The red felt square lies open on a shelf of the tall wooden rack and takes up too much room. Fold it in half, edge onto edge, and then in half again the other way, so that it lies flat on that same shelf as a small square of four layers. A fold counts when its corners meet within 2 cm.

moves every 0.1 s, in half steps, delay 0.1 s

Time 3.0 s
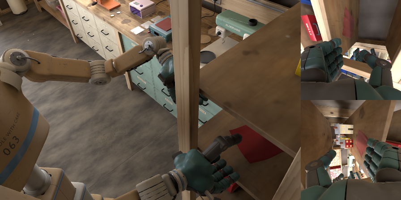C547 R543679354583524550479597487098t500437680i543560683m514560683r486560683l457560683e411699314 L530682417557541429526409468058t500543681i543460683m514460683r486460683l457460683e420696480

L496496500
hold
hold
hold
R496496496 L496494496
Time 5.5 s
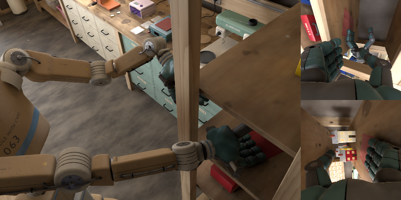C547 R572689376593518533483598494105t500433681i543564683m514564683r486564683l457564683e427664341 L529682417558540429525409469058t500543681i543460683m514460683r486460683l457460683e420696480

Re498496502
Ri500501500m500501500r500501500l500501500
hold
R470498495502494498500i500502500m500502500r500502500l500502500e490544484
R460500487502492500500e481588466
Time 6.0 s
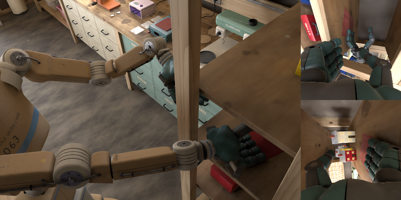C547 R572689376592518534483598494105t500433681i543564684m514564684r486564684l457564684e427665341 L529682417558540429526409469058t500543681i543460683m514460683r486460683l457460683e420696480

R449502473500490502500
R441502466500486500500
R441502468500482500500i500502500m500502500r500502500l500502500
R445502473502482500500
R449502475502480500500
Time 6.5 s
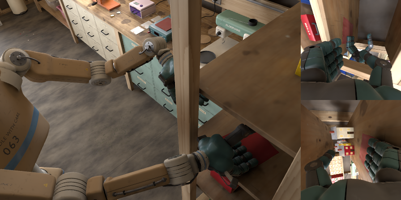C547 R561689370587519545483598491106t500433681i543564684m514564684r486564684l457564684e420687329 L529682417557540429525409469058t500543681i543460683m514460683r486460683l457460683e420696480

R451502475500480498500i500502500m500502500r500502500l500502500
R453502473500480500500
R453502473502480500500
R453502471502482500500
R453502473500482500500
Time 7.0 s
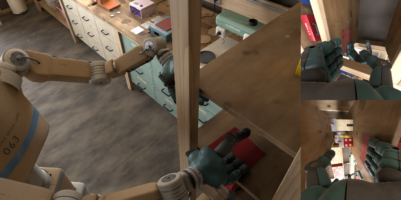C547 R551689364578519559485598489106t500433681i543565684m514565684r486565684l457565684e416693319 L529682417557540429526409469058t500543681i543460683m514460683r486460683l457460683e420696480

R459502477500482500500
R465502479500484500500
R476502487r500501500
Rm500500499r500500499l500501500
Ri500502499
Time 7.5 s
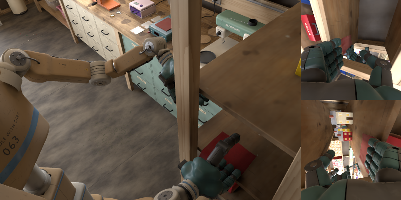C547 R545689360572518567487598487106t500433681i543565684m514565684r486565684l457565684e414694314 L529682417558540429526409469058t500543681i543460683m514460683r486460683l457460683e420696480

hold
R492500496r500501500l500501500
hold
Rt500501500i500500499m500498500r500498500l500499500
R492490496t500506500i500493500m500493500r500493500l500493500
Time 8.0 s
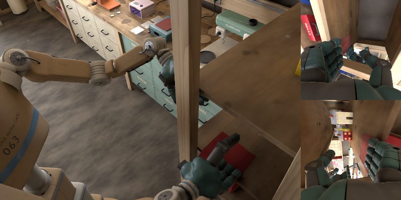C547 R545689360572518567487598487106t500433681i543564683m514564683r486564683l457564683e414695314 L529682417558540429526409469058t500543681i543460683m514460683r486460683l457460683e420696480

R490474496500500502500t500512500i500488500m500487500r500487500l500487500
R474468491498502504500i500487500m500487500r500487500l500487500
R449476481496508506500t500512500i500488500m500488500r500488500l500488500
R435500476494510506500t500512500i500488500m500488500r500488500l500488500
R435518476494508504500t500512500i500488500m500488500r500488500l500488500
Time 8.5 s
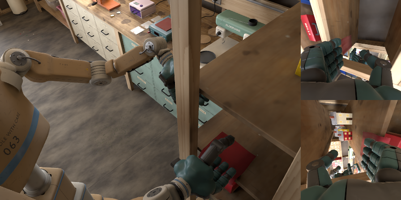C547 R536686357574524563482597485077t500446681i543548683m514548683r486548683l457548683e409702311 L529682417557540429526409469058t500543681i543460683m514460683r486460683l457460683e420696480

R453546481498506504500t500512500i500488500m500488500r500488500l500488500
R478570491500502502500t500512500i500489500m500489500r500489500l500489500
R492584496t500512500i500495500m500495500r500495500l500495500
R494582496t500505500i500496500m500496500r500496500l500496500
R502562504t500506500
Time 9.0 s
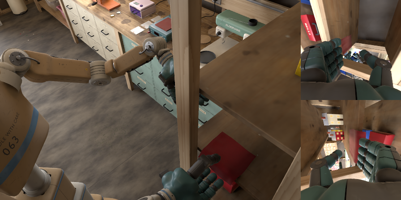C547 R530704354575526561480597484050t500460681i543535683m514535683r486535683l457535683e400712312 L530682417558540429526409469058t500543681i543460683m514460683r486460683l457460683e420696480

R514536516t500503499
R523512523t500501499
R525502523t500503499
R516496514t500506499i500498500m500498500r500498500l500498500
R502494504t500500501i500500501m500500501r500500501l500500501
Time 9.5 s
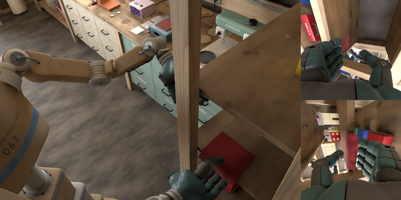C547 R537710360575525561480597484045t500463680i543533683m514533683r486533683l457533683e404709316 L529682417558540429526409469058t500543681i543460683m514460683r486460683l457460683e420696480

Rt500500501i500501500m500501500r500501500l500501500
Ri500501500m500501500r500501500l500501500
hold
hold
hold
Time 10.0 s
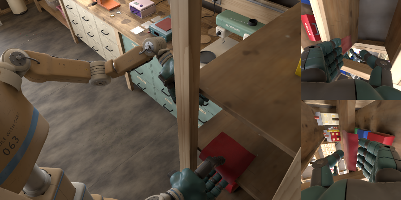C547 R536710359575526561480597484045t500463681i543534684m514534684r486534684l457534684e404709316 L529682417558540429526409469058t500543681i543460683m514460683r486460683l457460683e420696480

R496494500
hold
hold
hold
R498500504t500505500i500496500m500496500r500496500l500496500
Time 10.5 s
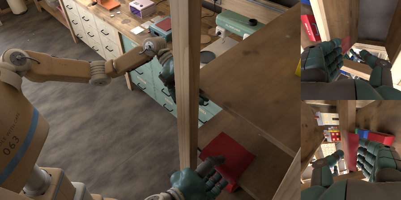C547 R537710360575526561480597484045t500463681i543534684m514534684r486534684l457534684e404709317 L529682417558540429526409469058t500543681i543460683m514460683r486460683l457460683e420696480

R498502508t500506500i500495500m500495500r500495500l500495500
R494496506500498500500i500495500m500495500r500495500l500495500
R490490500t500506500i500495500m500495500r500495500l500495500
R488488494t500506500i500495500m500495500r500495500l500495500
R484488490t500506500i500495500m500495500r500495500l500495500
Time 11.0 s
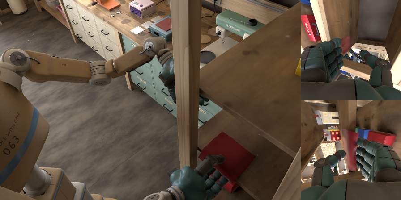C547 R536709361575526561480597484032t500470681i543527683m514527683r486527683l457527683e403709317 L529682417558540429526409469058t500543681i543460683m514460683r486460683l457460683e420696480

R486486490t500506500i500495500m500495500r500495500l500495500
R488484492t500506500i500495500m500495500r500495500l500495500
R492484494t500506500i500495500m500495500r500495500l500495500
R494484496t500506500i500495500m500495500r500495500l500495500
R494486496t500506500i500495500m500495500r500495500l500495500
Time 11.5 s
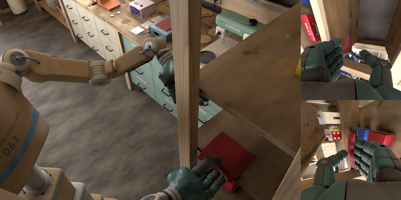C547 R534706359575526561480597484017t500477681i543520683m514520683r486520683l457520683e403710315 L529682417558540429526409469058t500543681i543460683m514460683r486460683l457460683e420696480

R492486496t500506500i500495500m500495500r500495500l500495500
R492486496t500506500i500495500m500495500r500495500l500495500
R494488498t500506500i500495500m500495500r500495500l500495500
R496488498t500506500i500495500m500495500r500495500l500495500
R498486500t500506500i500495500m500495500r500495500l500495500
